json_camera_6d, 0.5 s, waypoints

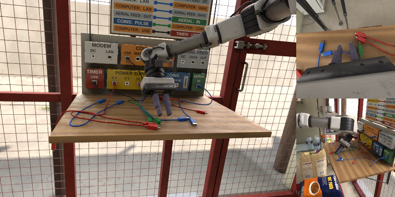R 52 43 608, 18 87 -45, -93 1 -35, 23. Base. Camera 231, 7 -96 -26
{"arm": {"position": [0.052, 0.043, 0.608], "rotation": [0.304, -0.484, -0.821, -0.935, 0.015, -0.355], "gripper": 0.023}, "base": [0.000, 0.000, 0.000]}

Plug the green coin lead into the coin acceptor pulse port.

{"arm": {"position": [0.037, 0.038, 0.611], "rotation": [0.304, -0.485, -0.820, -0.934, 0.016, -0.356], "gripper": 0.023}, "base": [0.000, 0.000, 0.000]}
